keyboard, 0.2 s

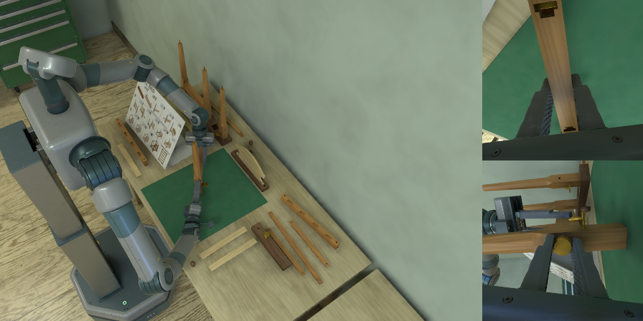R -176 1592 1044, 5 0 100, -23 97 1, 25. L -169 1600 1178, -2 95 -31, 100 0 -4, 26. Base. Camera 2448, 1 80 60, 100 -2 0

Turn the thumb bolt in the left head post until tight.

R> a1 j3 x25 L> x25
